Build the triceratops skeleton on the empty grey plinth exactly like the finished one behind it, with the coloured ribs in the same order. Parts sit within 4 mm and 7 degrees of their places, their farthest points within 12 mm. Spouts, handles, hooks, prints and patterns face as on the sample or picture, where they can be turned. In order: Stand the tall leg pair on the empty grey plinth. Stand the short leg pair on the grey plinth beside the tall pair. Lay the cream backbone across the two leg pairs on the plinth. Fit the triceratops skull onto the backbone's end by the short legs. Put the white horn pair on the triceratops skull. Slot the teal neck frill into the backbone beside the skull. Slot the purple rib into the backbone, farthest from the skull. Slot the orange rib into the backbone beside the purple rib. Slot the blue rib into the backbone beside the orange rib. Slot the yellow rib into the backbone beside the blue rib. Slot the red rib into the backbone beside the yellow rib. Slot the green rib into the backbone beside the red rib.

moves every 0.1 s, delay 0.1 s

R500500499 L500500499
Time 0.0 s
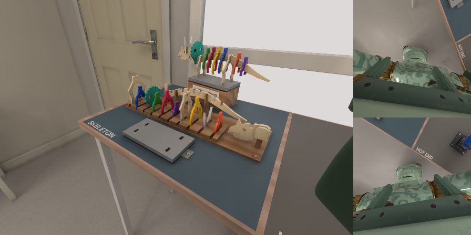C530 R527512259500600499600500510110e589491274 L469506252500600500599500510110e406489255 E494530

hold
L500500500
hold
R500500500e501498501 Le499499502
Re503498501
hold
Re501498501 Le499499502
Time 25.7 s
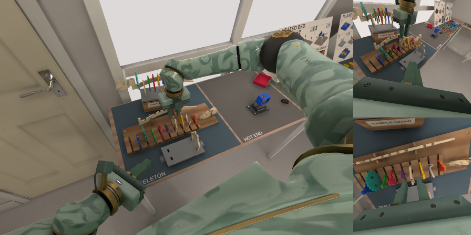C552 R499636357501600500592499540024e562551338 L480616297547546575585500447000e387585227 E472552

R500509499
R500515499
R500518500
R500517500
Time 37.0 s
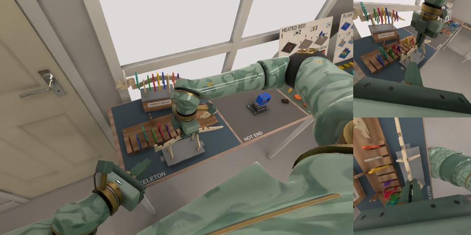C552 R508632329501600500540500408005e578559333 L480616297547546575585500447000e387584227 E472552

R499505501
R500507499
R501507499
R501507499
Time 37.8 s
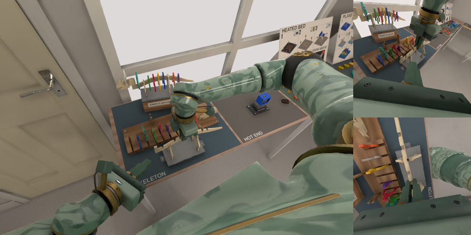C552 R507635329501600500540500408005e577560333 L480616297547546575585500447000e388584227 E472552

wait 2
R502505499
R502507499
R503510499
R503513500
R504516500
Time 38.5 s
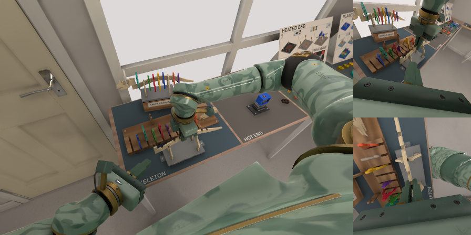C552 R507636329501600501540500408006e577561333 L480616298547546575585500447000e388584227 E472552

R504515501
R504514501
hold
hold
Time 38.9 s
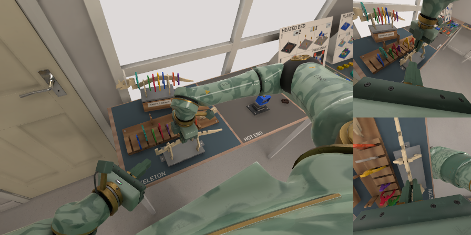C552 R508640329501600500540499408006e577563332 L480616297547546575585500447000e387584227 E472552

hold
hold
R500503500
R501500500500500499513
hold
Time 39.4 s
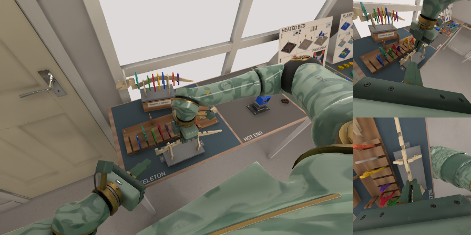C552 R508640329500600500540499408005e577563332 L480616297547546575585500447000e387584227 E472552

hold
hold
R500498500
R500492500
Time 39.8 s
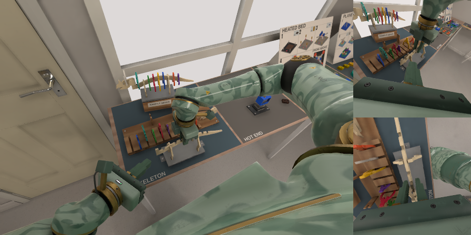C552 R508640329501600500540499408018e577563332 L480616297547546575585500447000e387584227 E472552

R501484501
R507477508
R514475516501500499517
R520483524
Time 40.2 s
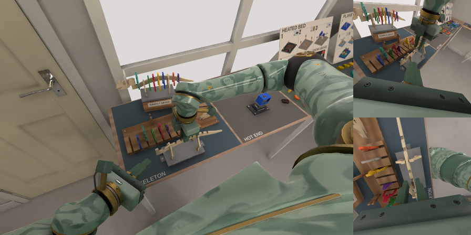C552 R509634331501600500540499408018e579560332 L480616297547546575585500447000e388584227 E472552

R523494528
R521501525500500499500
R517502521
R519504524501500499500
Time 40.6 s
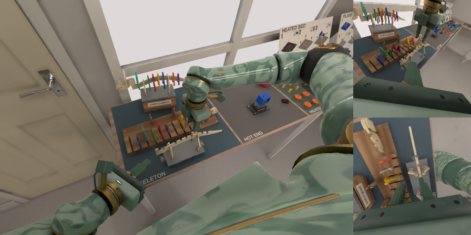C552 R518630341502600500540499408035e585555330 L480616297547546575585500447000e387584227 E472552

R525505532501500499500
R531507538501500499500
R533508541501500499500
R533510541501500498500
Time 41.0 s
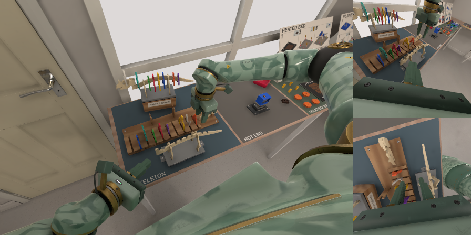C552 R528633353504600501540499408035e590553328 L480616297547546575585500447000e388584227 E472552

R533511541502500498500
R532514539
R529516536
R519517524501500499500
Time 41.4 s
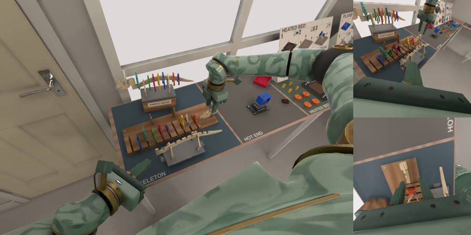C552 R542637370506600502540499408035e591554328 L480616297547546575585500447000e388584227 E472552

R508516511
R502510502
hold
hold
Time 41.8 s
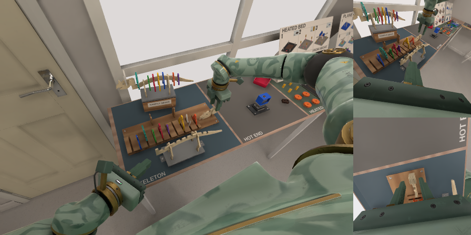C552 R547644377507600502540499408035e589557328 L480616297547546575585500447000e388584227 E472552

hold
hold
R499503499 L506501505502498499500
R499508499501499499500 L514504511504495499500e518517506
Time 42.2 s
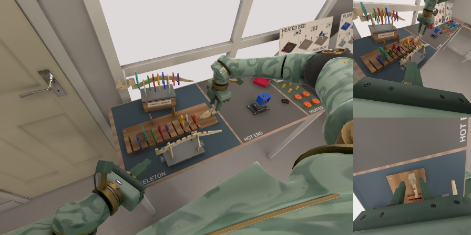C552 R547644377507600503540500408035e589557328 L480616298547546575585500447000e388584227 E472552

R500515499 L526508520506491498500e535531510
R500518500 L534511527509488497500e550541510
R501516500 L540513531510486496500e561544508
R500511500500500500464 L541513532511486496500e567538506
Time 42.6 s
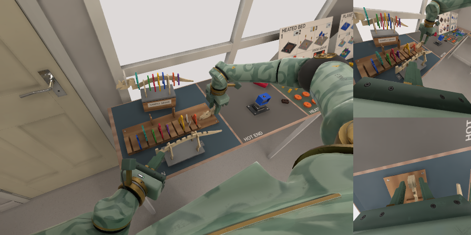C552 R547650376508600504541500409035e587559328 L491620307538536585591502459000e401596230 E472552

L540512532511485496500e569529505
R500500499 L537512530510486497500e568521506
R500493500 L530510528508489497500e555511508
R499484499 L521509527506493498500e542503512
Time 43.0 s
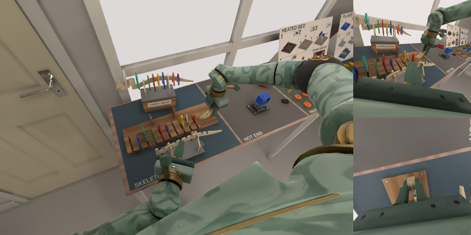C552 R547652376508600503541500409017e586561328 L507625320522521595597501478000e428609233 E472552

R497470497 L513508529503496499500e529496516
R493461493500500501500 L508509529e520493519
R484459486 L505510523
R475462477499500501500 L502510515
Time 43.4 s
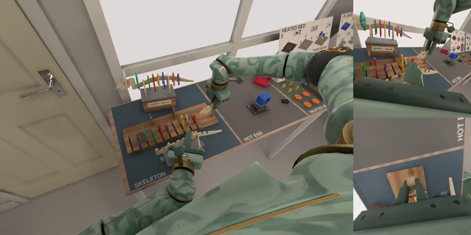C552 R545639375507600504541501409017e590555328 L513628332517517597599501483000e442608239 E472552

R467468469498500501500 L500507507
R463474465 L499503502
R461481464
R460485463499500501500
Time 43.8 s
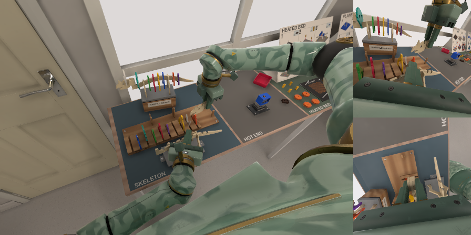C552 R531627363506600503541500409017e590551329 L513630335517517597598501483000e444607242 E472552

R459489462
R459491462499500501500
R459493462499500501500
R460495463499500501500
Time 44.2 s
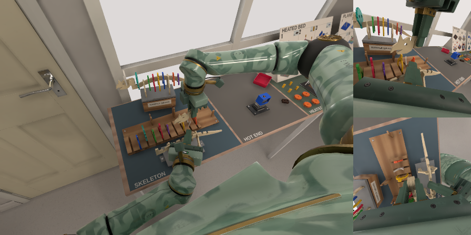C552 R514622347504600502540500409017e583551332 L513630335517517597598501483000e444607242 E472552

R465497467499500501500
R470498472499500501500
R476498478
R479499480499500501500
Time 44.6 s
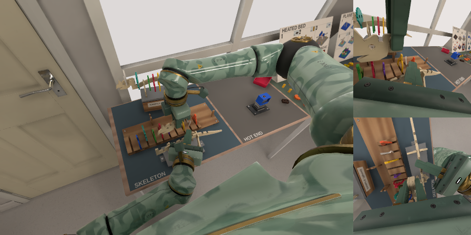C552 R500621335503600502540500409017e571554336 L513630335517517597598501483000e444607242 E472552

R475502477
R469506471
R467515470500500501500
R471524474
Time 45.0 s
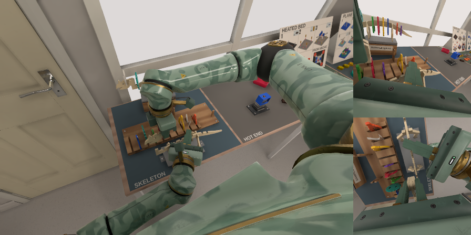C552 R488623324502600501540500408017e560557337 L513630335517517597598501483000e444607242 E472552

R483525484
R494520493499500501500
R499511499
R500504500500500501500
